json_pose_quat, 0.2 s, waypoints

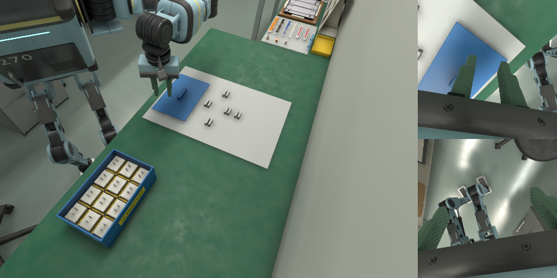R 280 -299 257, 0 0 -100, -26 -97 0, 110. L 388 340 128, 1 0 -100, -42 -91 0, 30. Base. Camera 965 197 682, -51 29 -81, 43 90 5
{"right": {"position": [0.280, -0.299, 0.257], "rotation": [0.001, -0.992, 0.130, -0.002], "gripper": 0.110}, "left": {"position": [0.388, 0.340, 0.128], "rotation": [0.001, -0.976, 0.216, -0.003], "gripper": 0.030}, "base": [0.000, 0.000, 0.000]}

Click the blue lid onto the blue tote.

{"right": {"position": [0.280, -0.299, 0.258]}, "left": {"position": [0.365, 0.367, 0.127], "rotation": [0.000, -0.955, 0.297, -0.003]}}
